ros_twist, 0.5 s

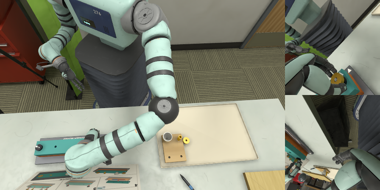R 307 -18 133, 43 87 25, -21 36 -91, 81, tips 13 -10 103, 18 89 104, 3 90 105. L 469 210 86, 0 -1 -100, 83 56 0, 30, tips 19 -19 104, 18 -60 105, 3 -62 105. Base. Camera 550 441 792, -45 -21 -87, -47 88 3

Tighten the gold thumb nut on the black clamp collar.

right_twist: {linear: {x: 0.000, y: 0.000, z: 0.000}, angular: {x: 0.00, y: 0.00, z: 0.00}}
right_gripper: {position: 0.081}
right_thumb: {thumb_x: 0.000, thumb_y: 0.000, thumb_z: 0.000}
right_index: {index_x: 0.000, index_y: 0.000, index_z: 0.000}
right_middle: {middle_x: 0.000, middle_y: 0.000, middle_z: 0.000}
left_twist: {linear: {x: 0.000, y: 0.001, z: -0.001}, angular: {x: 0.00, y: 0.00, z: 0.03}}
left_gripper: {position: 0.036}
left_thumb: {thumb_x: -0.007, thumb_y: 0.002, thumb_z: 0.000}
left_index: {index_x: 0.000, index_y: 0.000, index_z: 0.000}
left_middle: {middle_x: 0.000, middle_y: 0.000, middle_z: 0.000}
cmd_vel: {linear: {x: 0.000, y: 0.000}, angular: {z: 0.000}}
